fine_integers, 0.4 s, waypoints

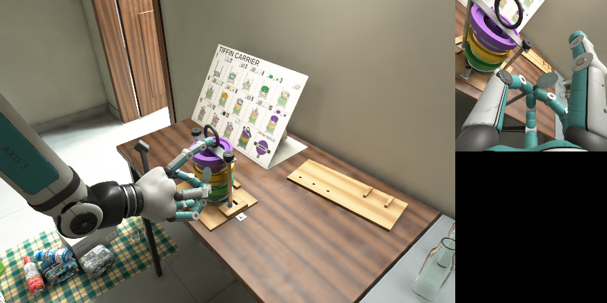R 723 121 934, 93 18 -33, 13 -98 -16, 6, tips 0 -9 132, 93 -30 143, 7 9 133, -7 9 133, -72 -24 150. Base. Camera 548 -370 1384, 35 74 -57, 89 -45 -3
72322,12083,93371,-24040,-195,-16807,578,0,-933,13238,9306,-3032,14316,663,934,13305,-720,946,13298,-7183,-2359,14985,0,0,0

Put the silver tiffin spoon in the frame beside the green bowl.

72497,14027,92955,-22376,-1576,-19281,0,0,-663,13000,9359,-3026,14348,560,770,13189,-619,802,13183,-7149,-2357,14991,16,5,0
